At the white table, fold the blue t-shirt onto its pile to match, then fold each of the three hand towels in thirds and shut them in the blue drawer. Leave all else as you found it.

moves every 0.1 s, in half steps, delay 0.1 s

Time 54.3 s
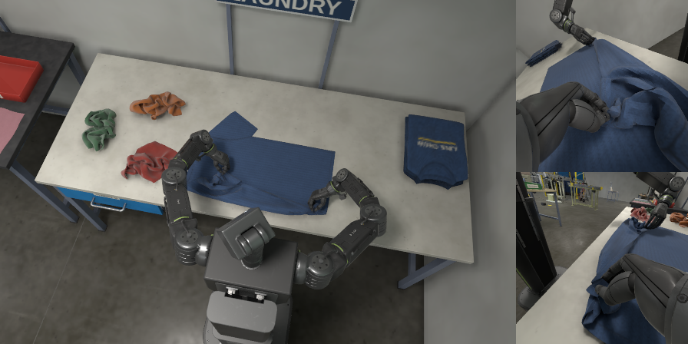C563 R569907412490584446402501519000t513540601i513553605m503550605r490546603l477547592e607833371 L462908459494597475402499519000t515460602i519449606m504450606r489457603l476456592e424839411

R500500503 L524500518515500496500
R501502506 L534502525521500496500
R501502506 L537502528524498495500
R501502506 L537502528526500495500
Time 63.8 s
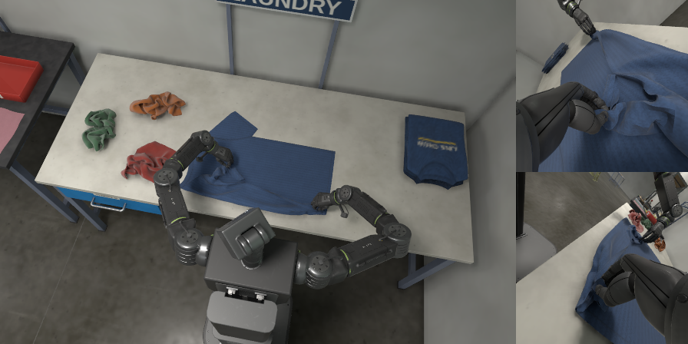C563 R573905412501600500402501519000t514540600i514552605m504549603r490547602l477549592e621825351 L466905467500600500402500519000t515457599i519448605m504451603r490450602l477448592e417838409

Ri501478491m500492497r500499500 Lm500506498
Rt502523485i496478491m501492497r500498500l500498500 Lt502480487i496521491m500506498r500503500l500503500
Rt502523485m501492497 Lt503480487i498523491m501506498
Ri501477490
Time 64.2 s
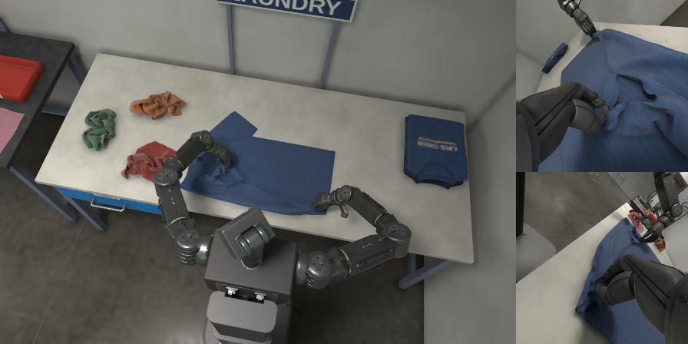C563 R573905412501600500402501519000t514541600i516552605m503547603r490546602l477547592e621825351 L466905467500600500402500519000t515456599i520448605m503452603r490453602l477452592e417838409

Rt503524485r500499500l500499500 Lt503480486m501507497r500501500l500501500
Ri500476490m500492497r500499500 Lt503479486i495522490r500501500l500501500
Rl500499500 Lm500507497
Rt502524484r500499500 Lr500501500
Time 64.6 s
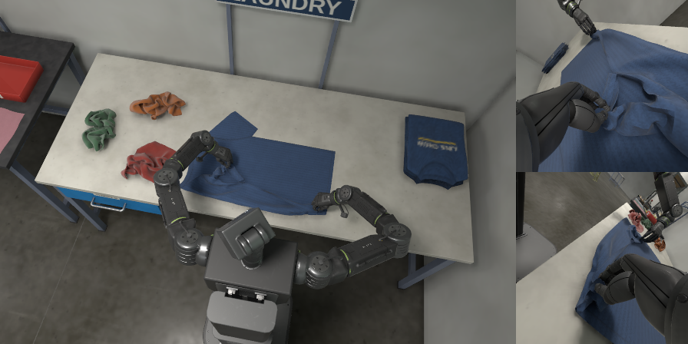C563 R573905412501600500402501519000t515541601i517552606m503547604r490544602l477546592e621825351 L466905467500600500402500519000t515456599i521448606m504453603r490455602l476453592e417838409

Rt503525483i500475489m501491496r500498500l500499500 Li496523490l500501500
Rl500499500
Lt503479486
R500500497t503526483l500499500 Lt504478486i497524489
Lm501507497r500501500
hold
R500498497r500499500 Lm500508496l500501500
Ri498474489l500499500 Lt503478485i496525489
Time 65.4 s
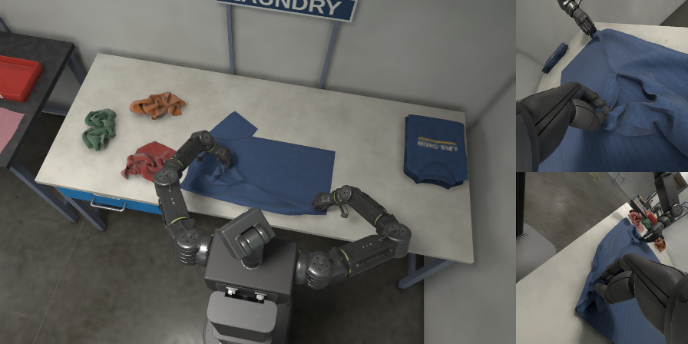C563 R573905412501600500402501519000t516541601i518552606m503546604r490543602l477544592e621825351 L466905467500600500402500519000t514455599i520448606m504453604r490456602l476454592e417838410

Rm501491496
Rt502526482i498474488
Rt502527482r500499500 L498496496r500501500
R502494497i497474488 L496484489
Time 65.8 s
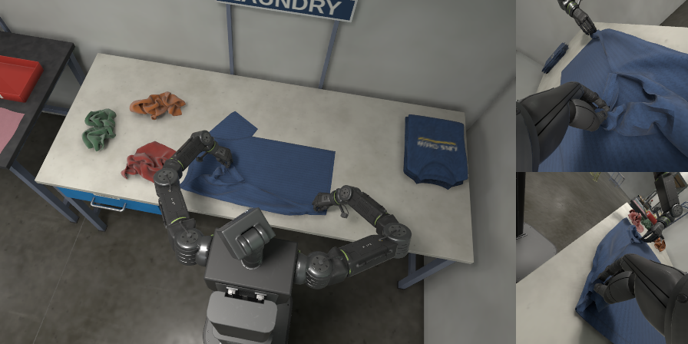C563 R573905411501600500402501519000t516541601i518552607m502544604r490542602l476543592e621825350 L466905467500600500402500519000t514455599i520447606m502453604r490456602l476455592e417838410

R505488494 L491468478
R506484489l500499500 L487454470e454470485
R507482488t502528482 L484448465
R507480488 L484446465
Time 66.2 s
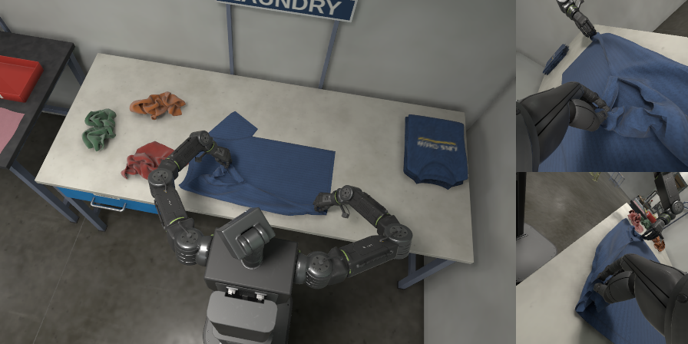C563 R574904411501600500402501519000t516541601i519552607m502544604r490541602l476543592e621824349 L465901464499600500402499519000t514455599i520447606m502453604r490457602l476455592e413836408

R507480490m502492496 L484448465
R507482490t502528481i496473487r500499500 L485446466
R507482490 L484448465
R507482488i496472487m501491495 L484446465
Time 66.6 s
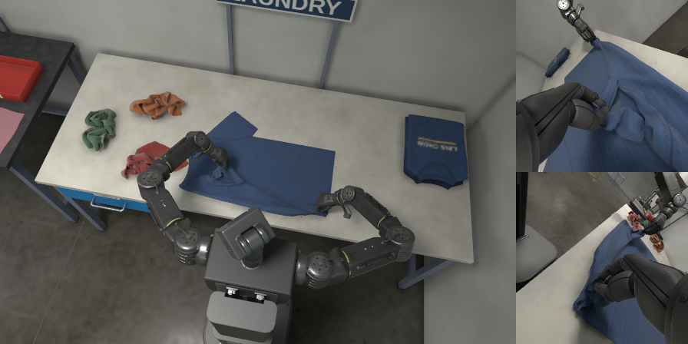C563 R575901409501600500402501519000t517542602i520552607m503544605r490541602l476542592e622823347 L462892459499600500402499518000t514455599i520447606m502453604r490457602l476455592e405830405

R507482488 L484446465
R505484486 L484452458
R503486482 L484458451
R500488480 L483464445e460476470
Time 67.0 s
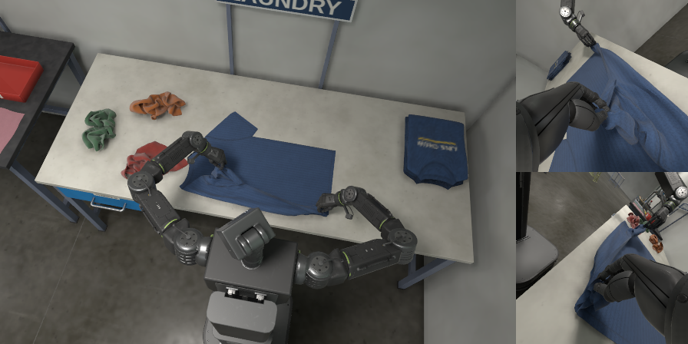C563 R576898408501600500402501519000t517542602i519552607m504544605r490540602l476542592e623822345 L460884453499600500402499518000t514455599i520447606m502453604r490457602l476455592e398827401

R500488477e504490488 L484466441
R500490477 L483468440
R500490477 L483468440
R501490478 L483470440
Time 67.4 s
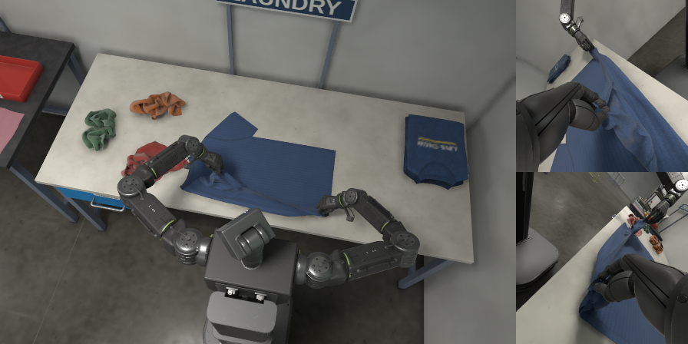C563 R576897404501600500402501519000t517542602i519552607m504544605r490540602l476542592e624820342 L457879444499600500402499518000t514455599i520447606m502453604r490457602l476455592e391823395

R500490477 L484468441
R501490478 L485468439
R500490477 L484468438
R501490478 L483468440
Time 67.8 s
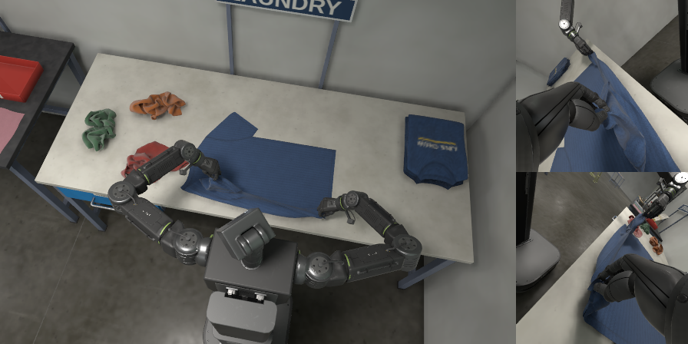C563 R576895401501600500402501519000t517542602i519552607m504544605r490540602l476542592e625819338 L455874435500600500402499518000t514455599i520447606m502453604r490457602l476455592e385820388

R500490477 L483468440
R500490477 L484468441
R501490478 L484470441
R500492483 L488478456
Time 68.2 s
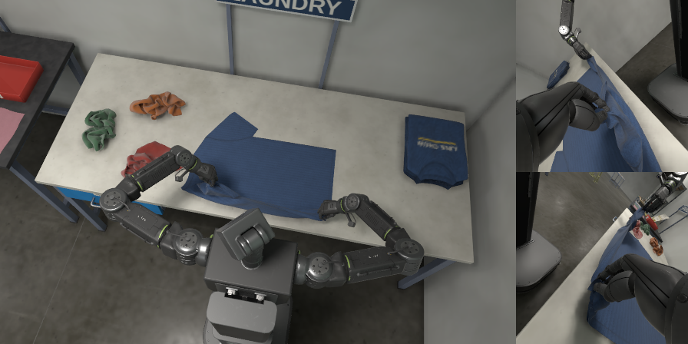C563 R576894398501600500402501519000t517542602i519552607m504544605r490540602l476542592e626819335 L453869426500600500402500518000t514455599i520447606m502453604r490457602l476455592e380818381

L492486474
hold
hold
hold
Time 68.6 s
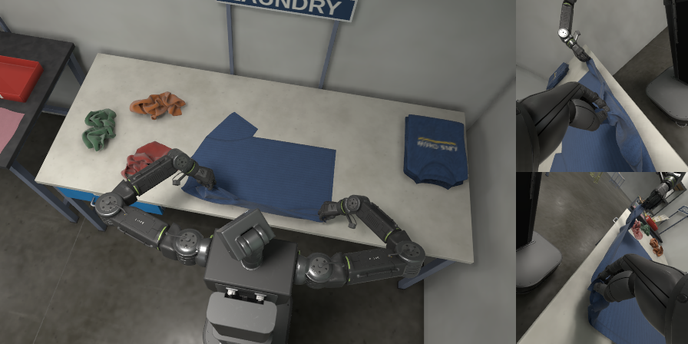C563 R576893396501600500402501519000t517542602i519552607m504544605r490540602l476542592e626819333 L451867421500600500402500518000t514455599i520447606m502453604r490457602l476455592e377817376

hold
hold
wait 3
R501500506497500500500 L504502518
R503502512494500501500 L508506539
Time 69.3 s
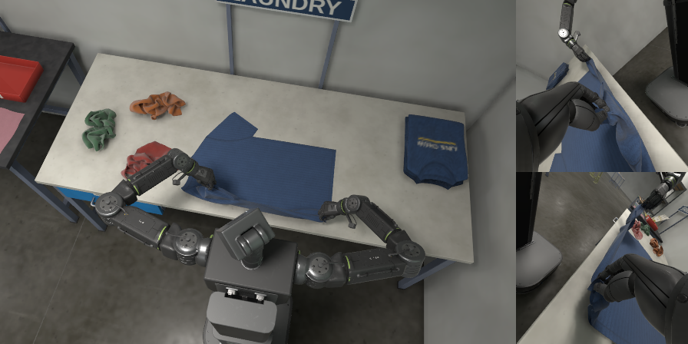C563 R576893396501600500402501519000t517542602i519552607m504544605r490540602l476542592e626819333 L451867422500600500402500519000t514455599i520447606m502453604r490457602l476455592e377817376

R504502521493500502500 L511510556
R505504524493500502500 L513510562
R505502524493500502500 L513510562e531504548
R504502521494500501500 L513510562
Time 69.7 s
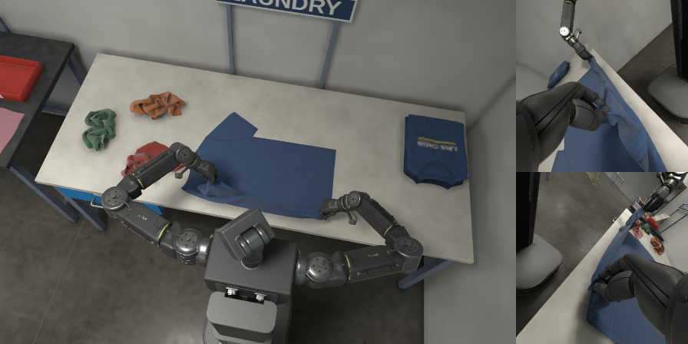C563 R577894400500600496402500519000t517542602i519552607m504544605r490540602l476542592e625819337 L453868430500600499402500519000t514455599i520447606m502453604r490457602l476455592e381819382

R504502521494500501500 L512510561
R504504521492500501500 L512512561
R505506524492500501500 L515522561503500500500
R506510525492500501500 L515532561506500499500
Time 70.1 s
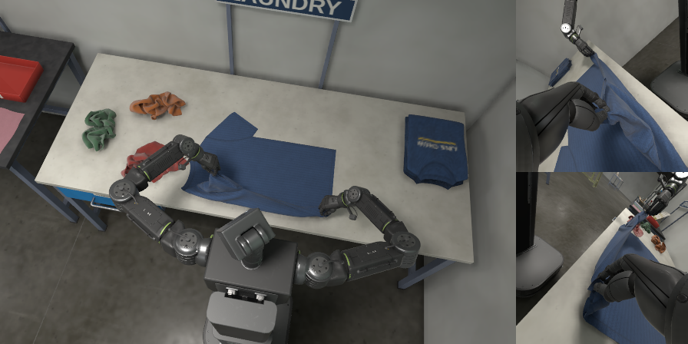C563 R577894403499600492402500519000t517542602i519552607m504544605r490540602l476542592e624820341 L455870440500600499402500519000t514455599i520447606m502453604r490457602l476455592e386819390

R506514525490500500500 L516540559
R505514526489500502500e484506548 L514544558507500500500
R505514526489500502500e484506545 L515544556
R505514526490500503500e483504547 L515544556507500500500
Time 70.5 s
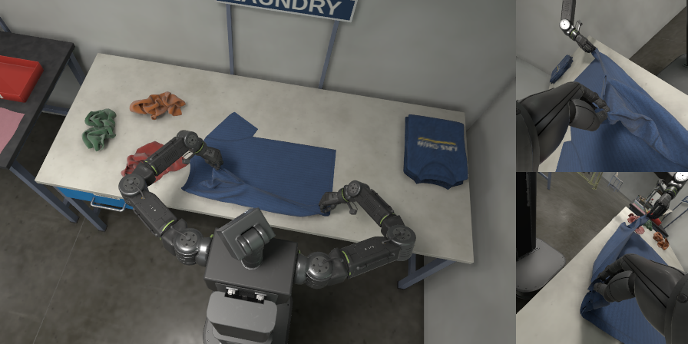C563 R578896407498599486402501519000t517542602i519552607m504544605r490540602l476542592e622821347 L457877450500600501402500519000t514455599i520447606m502453604r490457602l476455592e392823396

R505514526492500501500e482510544 L515546556506500499500
R505514526490500503500 L515546556507498498500
R503516522492500501500 L513546550507498498500
R504516518492500501500 L512548541e544520525
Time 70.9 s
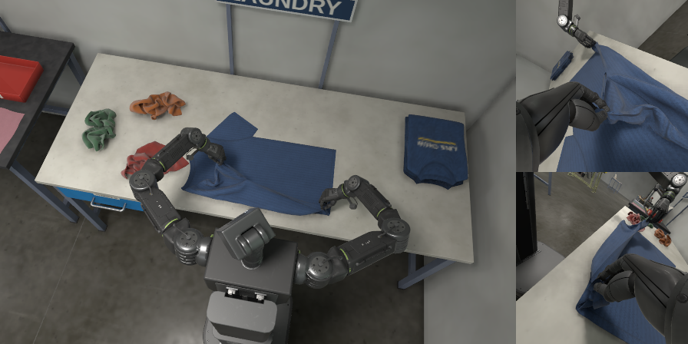C563 R579899412497598480402500519000t517542602i519552607m504544605r490540602l476542592e620822354 L460884460501600504402500519000t514455599i520447606m502453604r490457602l476455592e399826402

R502518514492500501500 L509548534507500500500
R503518512492500501500 L509548532507500500500
R503518512492500501500 L509550532507500500500
R502518511492500501500 L509550532506500499500
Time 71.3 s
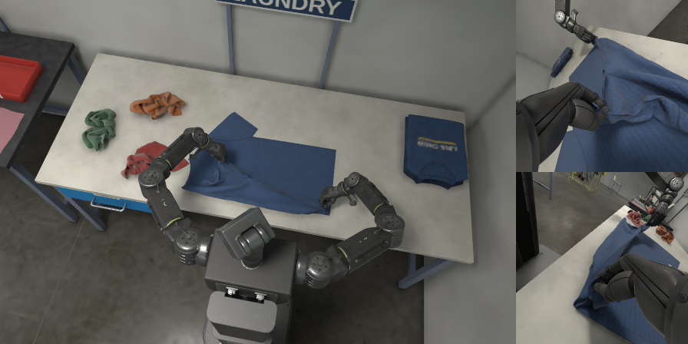C563 R580902414496597475402501519000t517542602i519552607m504544605r490540602l476542592e617824359 L461892466501600507402500519000t514455599i520447606m502453604r490457602l476455592e406830406

R502518511492500501500 L509548532506500499500
R502520511492500501500 L508548529506500499500
R503520510492500501500 L508548526507500500500
R501520508492500501500 L508550523507500500500
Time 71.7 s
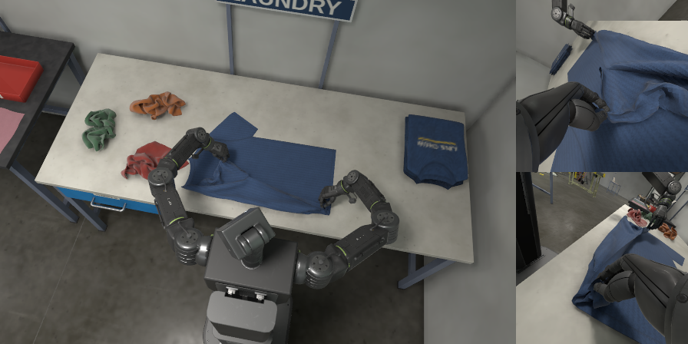C563 R580906416495595470402501519000t517542602i519552607m504544605r490540602l476542592e613828364 L463901472502600509402500519000t514455599i520447606m502453604r490457602l476455592e415836409

R502522507 L507548520508500499500
R501522506494500501500 L507546518
L504532511506500499500
hold
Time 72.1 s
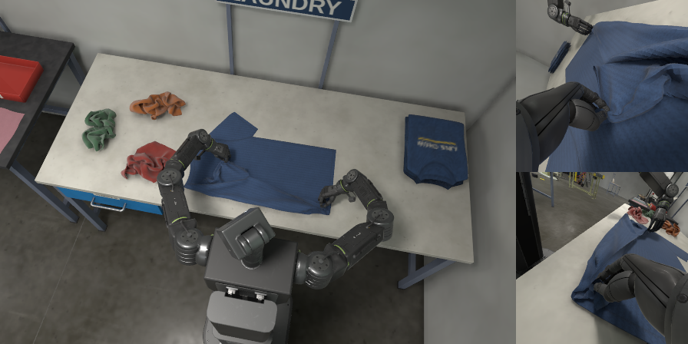C563 R580909418494594467402501519000t517542602i519552607m504544605r490540602l476542592e611830366 L464908476502599512402500519000t514455599i520447606m502453604r490457602l476455592e420839410

L500506500
R500500497
hold
hold
R494494495504500498500 L498478486497500500500
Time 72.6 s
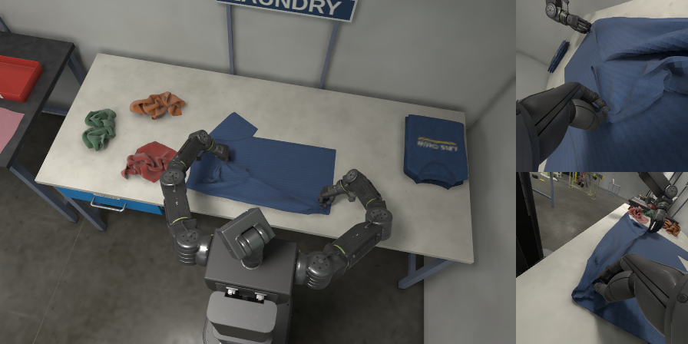C563 R580909418494594466402501519000t517542602i519552607m504544605r490540602l476542592e610831367 L464910476502599514402500519000t514455599i520447606m502453604r490457602l476455592e422841410

R487488490507500498500 L499458472494500501500
R481480486510500497500 L497440460493500502500e443464490
R479476482511500498500 L496436455490500503500e446458489
R478476483514500498500 L497434453489500502500
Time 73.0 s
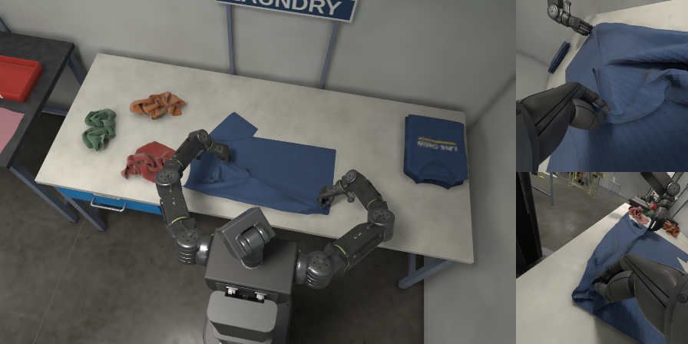C563 R579908417495595469402501519000t517542602i519552607m504544605r490540602l476542592e612829365 L464905473502599512402499519000t514455599i520447606m502453604r490457602l476455592e417838409

R478476483514500498500 L499436452489500502500
R478476483512500497500 L497434453489500502500
R476476485511500498500 L497434453489500502500
R478476483511500498500 L497434453489500502500
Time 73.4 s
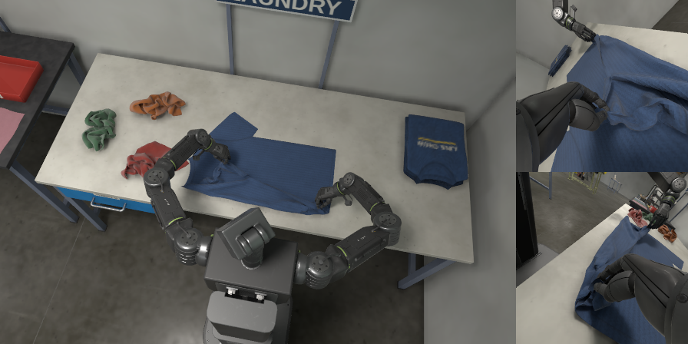C563 R576904415497597476402501519000t517542602i519552607m504544605r490540602l476542592e616826361 L464895466500600507402499519000t514455599i520447606m502453604r490457602l476455592e408832407

R478478483511500498500e513480480 L497436453490500500500
R481480478511500498500e513482480 L493444445492500501500
R486484472510500500500e514486475 L491452438
R488486469510500500500e516486469 L487458430
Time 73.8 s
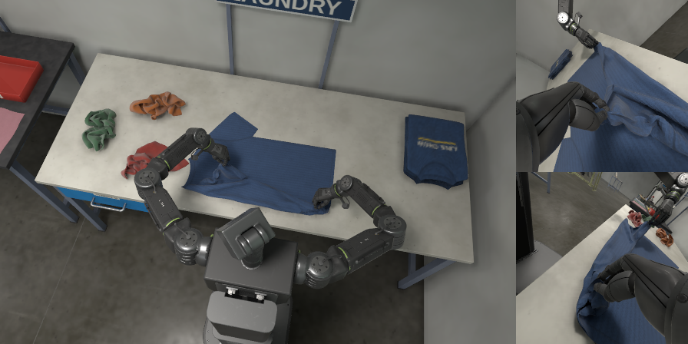C563 R572901413498598482402501519000t517542602i519552607m504544605r490540602l476542592e618823357 L463885459499600502402499518000t514455599i520447606m502453604r490457602l476455592e402827404

R491488466508500499500 L485460429
R490488467508500499500 L485462426
R490488467508500499500 L485464426
R490488467508500499500 L485464426e455480457
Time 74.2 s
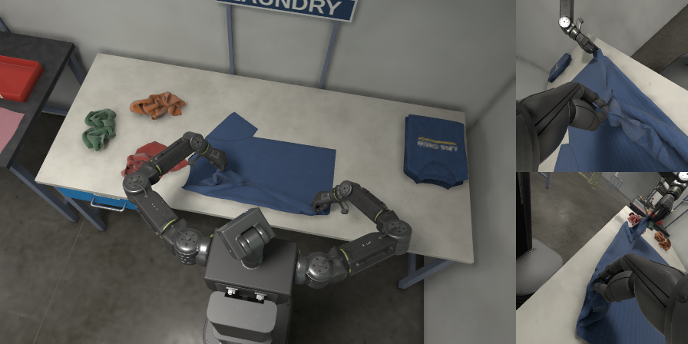C563 R571899408499599487402501519000t517542602i519552607m504544605r490540602l476542592e621821352 L461879448499600501402499518000t514455599i520447606m502453604r490457602l476455592e394823398

R491488466508500499500 L487464428e460476460
R491488466508498499500 L487462428
R491488466508498499500 L487464428
R491488468508500499500 L485462426
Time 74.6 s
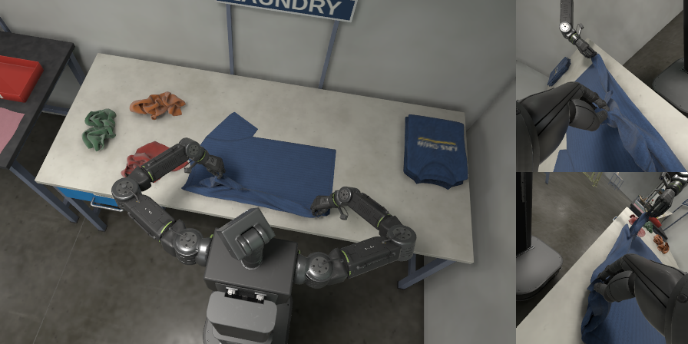C563 R569897403499600492402501519000t517542602i519552607m504544605r490540602l476542592e623820346 L459873437499600501402499518000t514455599i520447606m502453604r490457602l476455592e387820390

R492488467508500499500 L484464428
R490490467508500499500 L485464426
R491490468508500499500 L486466432
R492492477 L491474448
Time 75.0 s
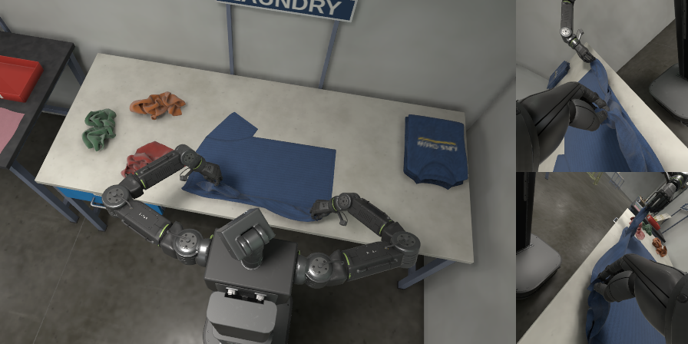C563 R568896398500600497402501519000t517542602i519552607m504544605r490540602l476542592e625819340 L457867425499600501402499518000t514455599i520447606m502453604r490457602l476455592e381818382

hold
hold
hold
hold
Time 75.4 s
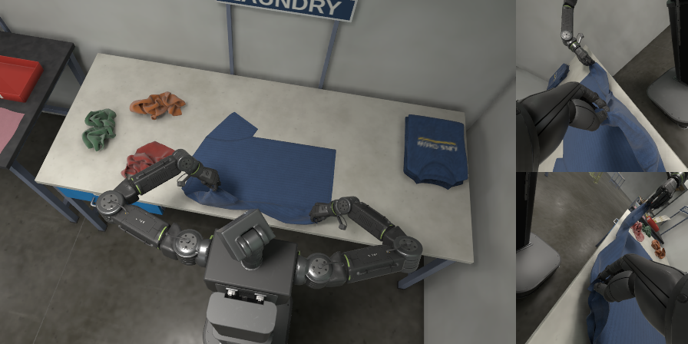C563 R567895396501600500402501519000t517542602i519552607m504544605r490540602l476542592e625819337 L456864419499600500402499518000t514455599i520447606m502453604r490457602l476455592e378817378

hold
hold
hold
hold
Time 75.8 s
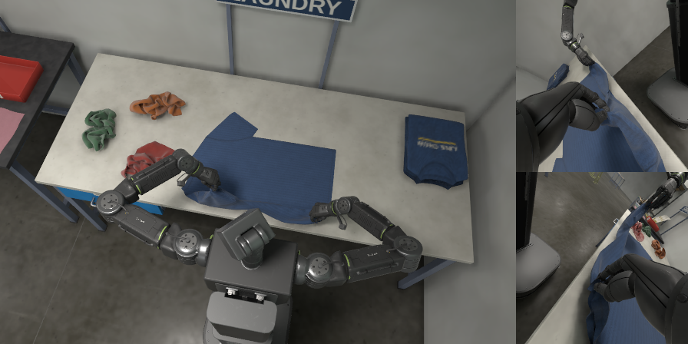C563 R567895396501600499402501519000t517542602i519552607m504544605r490540602l476542592e625819337 L456864419499600500402499518000t514455599i520447606m502453604r490457602l476455592e378817378

hold
R502500507497500500500 L503504520
R504500515 L507508540
R506502522494500501500 L511512558
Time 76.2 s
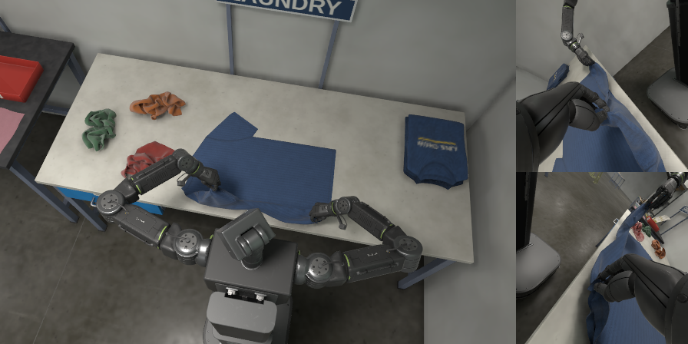C563 R567895396501600499402501519000t517542602i519552607m504544605r490540602l476542592e625819338 L456864420499600500402499518000t514455599i520447606m502453604r490457602l476455592e378817378

R505502526493500502500 L514514565
R505502526492500501500 L514516568
R505500526493500502500e491496536 L515514566
R505502524494500501500 L514514565
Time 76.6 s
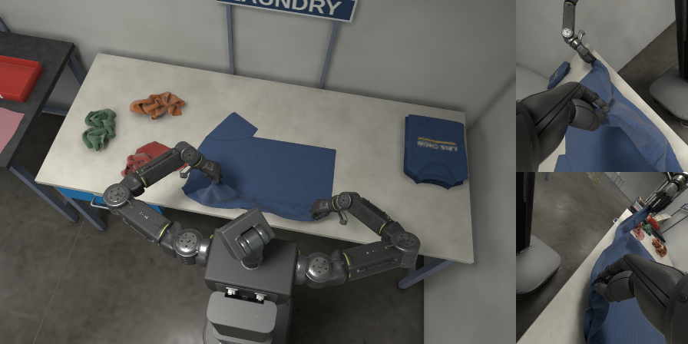C563 R568895400500600495402501519000t517542602i519552607m504544605r490540602l476542592e624820342 L458867430499600499402499519000t514455599i520447606m502453604r490457602l476455592e383818386

R505502524494500501500 L514516565
R505504526492500501500 L513524562503500500500e541506546
R505508526492500501500 L515534561504500498500
R505510526489500502500 L515540561506500499500
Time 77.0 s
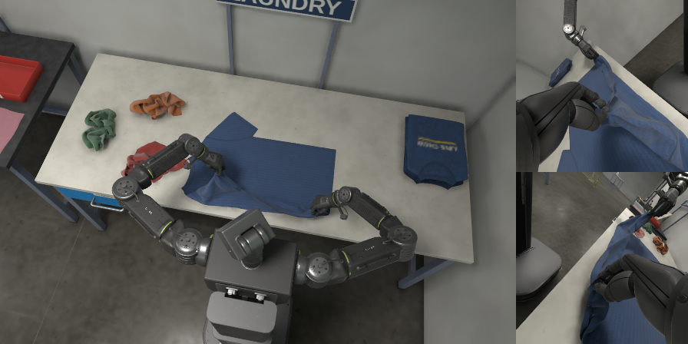C563 R569896404499600491402501519000t517542602i519552607m504544605r490540602l476542592e622819348 L460870442499600500402500519000t514455599i520447606m502453604r490457602l476455592e390820395

R505512526489500502500 L513544560506500499500
R505514526489500502500 L514546558507500500500
R505514526490500503500 L514546558
R505514526490500503500 L514546558508500499500
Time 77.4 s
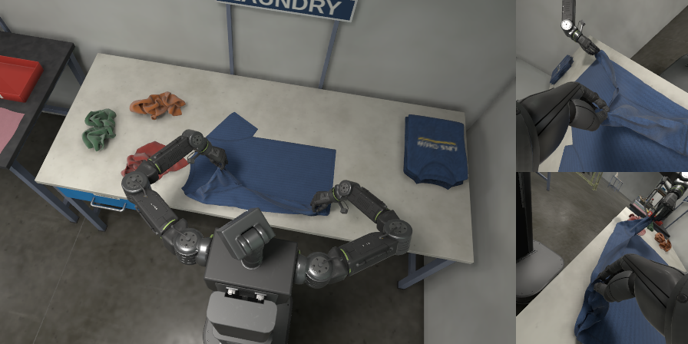C563 R570898408498599485402501519000t517542602i519552607m504544605r490540602l476542592e620821353 L462876451500600501402500519000t514455599i520447606m502453604r490457602l476455592e395822399

R505512526492500501500 L514546555
R503512522492500501500 L511546548507500498500
R502514517492500501500 L510548540506500499500
R502516514492500501500 L509548534506500499500
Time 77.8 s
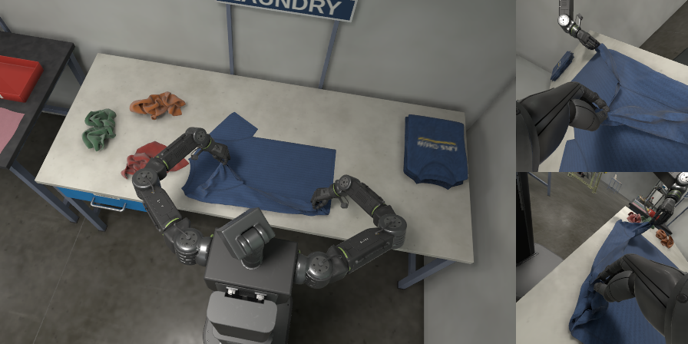C563 R570900413497598480402501519000t517542602i519552607m504544605r490540602l476542592e617823358 L464884460501600504402500519000t514455599i520447606m502453604r490457602l476455592e402827404

R502516511492500501500 L508550533507498500500
R503516512492500501500 L509550532
R502516511492500501500 L507550530507500500500e542522517
R503516512492500501500 L507548530506500499500
